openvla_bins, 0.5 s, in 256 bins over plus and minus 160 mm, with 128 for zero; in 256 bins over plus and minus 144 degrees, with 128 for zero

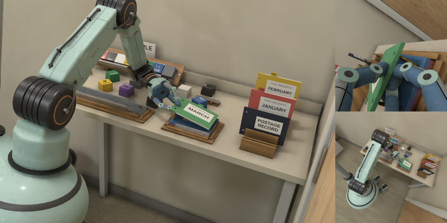R 32 -19 1311, 57 57 -60, -21 80 56, 1, tips 0 -12 146, 5 4 145, -5 5 144. Base. Camera 698, 7 -87 -49

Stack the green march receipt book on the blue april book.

127 137 133 130 127 130 49 128 128 128 128 128 128 128 128 128 128 128 128
